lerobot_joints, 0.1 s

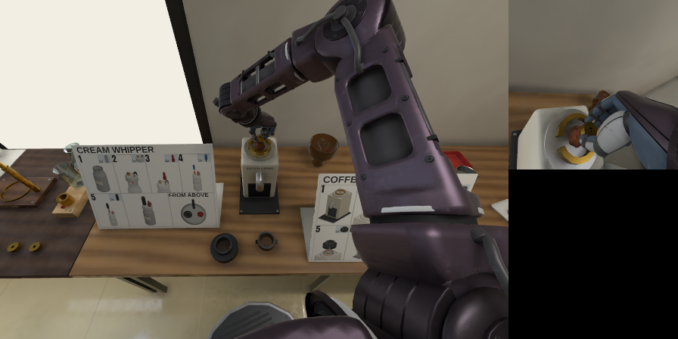R joints 115 22 -145 89 86 -70 132, 560 -224 262, 0 0 -100, 35 -94 0, 15, tips 15 25 104, 20 53 105, 4 52 105, -8 34 52, -17 33 47. Torso joints 727. Base. Head -22 51. Camera 121 -29 702, 58 -23 -78, -37 -93 0
{"j1.pos": 114.5, "j2.pos": 22.0, "j3.pos": -145.0, "j4.pos": 88.7, "j5.pos": 85.6, "j6.pos": -70.2, "j7.pos": 131.8, "grip.pos": 19, "thumb_x.pos": 14.6, "thumb_y.pos": 25.0, "thumb_z.pos": 104.1, "index_x.pos": 20.4, "index_y.pos": 53.4, "index_z.pos": 105.4, "middle_x.pos": 4.3, "middle_y.pos": 52.1, "middle_z.pos": 105.3, "ring_x.pos": -8.1, "ring_y.pos": 33.8, "ring_z.pos": 52.0, "little_x.pos": -17.3, "little_y.pos": 33.5, "little_z.pos": 46.6, "t1.pos": 727.2, "forward.pos": 0.0, "left.pos": 0.0, "turn_left.pos": 0.0, "pan.pos": -21.8, "tilt.pos": 51.2}

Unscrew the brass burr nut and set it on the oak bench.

{"j1.pos": 112.9, "j2.pos": 35.0, "j3.pos": -136.8, "j4.pos": 99.5, "j5.pos": 64.8, "j6.pos": -65.0, "j7.pos": 115.0, "grip.pos": 0, "thumb_x.pos": 14.0, "thumb_y.pos": 46.1, "thumb_z.pos": 96.6, "index_x.pos": 18.5, "index_y.pos": 43.8, "index_z.pos": 101.8, "middle_x.pos": 4.2, "middle_y.pos": 40.7, "middle_z.pos": 100.4, "ring_x.pos": -8.1, "ring_y.pos": 33.8, "ring_z.pos": 50.0, "little_x.pos": -17.4, "little_y.pos": 33.4, "little_z.pos": 44.7, "t1.pos": 727.4, "forward.pos": 0.1, "left.pos": 0.0, "turn_left.pos": 0.0, "pan.pos": -21.8, "tilt.pos": 51.2}
